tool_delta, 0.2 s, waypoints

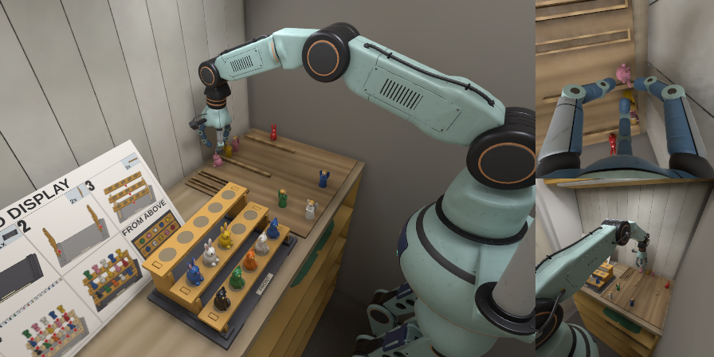R -172 545 869, -11 99 8, -35 -11 93, 30, tips 0 -23 147, 20 12 147, -20 11 146. Base. Camera 643, 0 62 78, 100 0 0

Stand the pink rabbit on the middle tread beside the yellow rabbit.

R502502525500500501501t500500499i500500500m500500501 B500500500
